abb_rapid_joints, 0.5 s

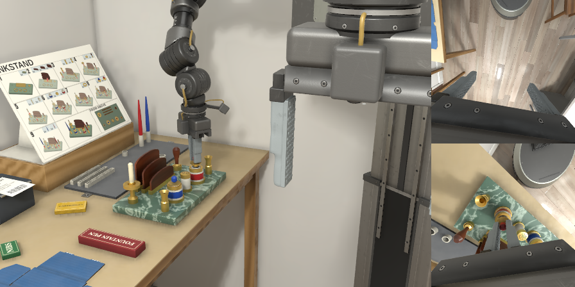R joints 33 82 -90 122 -41 -33 120, 207 -464 896, 0 0 -100, 9 100 0, 14. L joints 121 39 -127 85 -76 25 161, 569 395 1233, 0 0 -100, -50 86 0, 110. Torso joints 921. Base. Camera 858 633 1398, -52 -79 -34, -83 55 -1
T_ROB_R: MoveAbsJ [32.7,81.6,-89.5,122.1,-40.7,-32.8,120.2], vmax, fine, tool0;
T_ROB_R: g_MoveTo 13.7;
T_ROB_L: MoveAbsJ [121.0,39.5,-126.6,85.2,-76.2,24.7,161.4], vmax, fine, tool0;
T_ROB_L: g_MoveTo 110.0;
Set_torso [920.8];
Set_base [0.0,0.0,0.0];

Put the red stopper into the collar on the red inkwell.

T_ROB_R: MoveAbsJ [31.7,80.5,-89.9,120.4,-39.0,-32.9,119.0], vmax, fine, tool0;
T_ROB_R: g_MoveTo 8.1;
Set_base [-0.1,0.0,0.0];
